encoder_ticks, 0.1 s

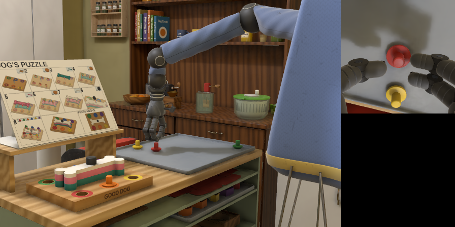R joints 104 35 -125 84 -64 14 36, 878 -317 935, 0 0 -100, -22 97 0, 31, tips 0 -27 158, 15 26 160, -15 26 160. Torso joints 767. Base. Camera -245 1116 1338, 58 -80 -15, -81 -59 1
3231,2446,624,3003,1319,2202,2456,31,0,-27,158,15,26,160,-15,26,160,767,0,0,2048

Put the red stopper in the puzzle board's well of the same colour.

3229,2446,624,3004,1321,2198,2457,31,0,-27,158,15,26,160,-15,25,160,767,0,0,2048
